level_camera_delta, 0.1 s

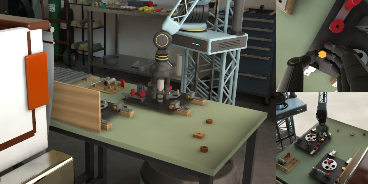R 119 617 1782, 0 100 -1, 6 1 100, 21, tips 0 -22 176, 30 15 177, 0 22 179, -30 15 176. Base. Camera 674, 1 32 95, 100 -2 0

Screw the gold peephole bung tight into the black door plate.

R501500501501531500485t500509497i500501500m500491497r500500500 B500500500
